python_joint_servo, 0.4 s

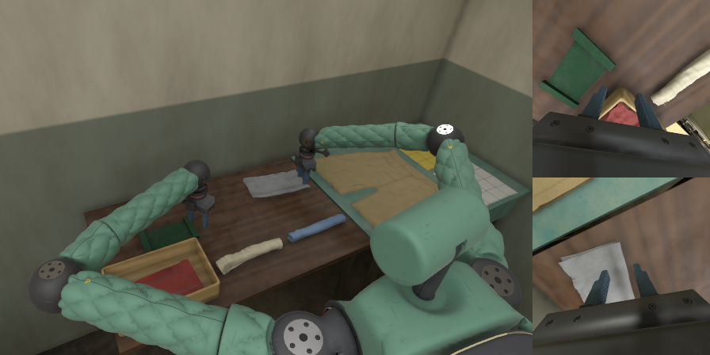R joints 104 32 -119 83 -75 70 -44, 907 -186 68, 0 0 -100, -100 1 0, 43. L joints 92 60 -92 113 90 -89 3, 717 316 127, -1 0 -100, -76 -65 0, 50. Torso joints 591. Camera -224 486 1073, 72 -32 -62, -35 -93 7
right.servo_j([1.819, 0.556, -2.077, 1.449, -1.311, 1.226, -0.760])
right.gripper.move(0.043)
left.servo_j([1.600, 1.039, -1.602, 1.966, 1.575, -1.560, 0.057])
left.gripper.move(0.050)
torso.move(0.591)

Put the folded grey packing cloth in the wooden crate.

right.servo_j([1.820, 0.557, -2.077, 1.451, -1.311, 1.226, -0.759])
left.servo_j([1.599, 0.885, -1.606, 1.870, 1.569, -1.552, -0.066])
